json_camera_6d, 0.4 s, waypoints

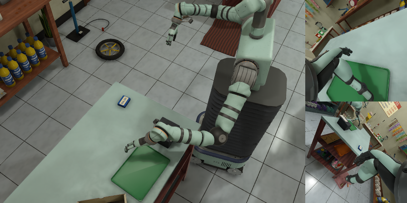R 119 -373 1783, -6 66 75, -53 61 -58, 44, tips 13 11 105, 18 67 105, 3 67 106. L -66 229 1437, -5 47 88, 96 -21 17, 81, tips 13 28 92, 18 -107 93, 3 -107 94. Base. Camera 2180, 2 -59 -80
{"right": {"position": [0.119, -0.373, 1.783], "rotation": [0.845, 0.435, -0.312, -0.531, 0.613, -0.585], "gripper": 0.044, "thumb": [0.013, 0.011, 0.105], "index": [0.018, 0.067, 0.105], "middle": [0.003, 0.067, 0.106]}, "left": {"position": [-0.066, 0.229, 1.437], "rotation": [-0.262, -0.856, 0.445, 0.964, -0.206, 0.170], "gripper": 0.081, "thumb": [0.013, 0.028, 0.092], "index": [0.018, -0.107, 0.093], "middle": [0.003, -0.107, 0.094]}, "base": [0.000, 0.000, 0.000]}

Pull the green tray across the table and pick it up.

{"right": {"position": [0.119, -0.373, 1.783], "rotation": [0.845, 0.434, -0.313, -0.532, 0.612, -0.585], "gripper": 0.043, "thumb": [0.013, 0.011, 0.105], "index": [0.018, 0.068, 0.105], "middle": [0.003, 0.068, 0.105]}, "left": {"position": [-0.049, 0.285, 1.487], "rotation": [-0.259, -0.853, 0.454, 0.965, -0.204, 0.167], "gripper": 0.081, "thumb": [0.012, 0.028, 0.092], "index": [0.018, -0.107, 0.092], "middle": [0.003, -0.107, 0.094]}, "base": [0.000, 0.000, 0.000]}
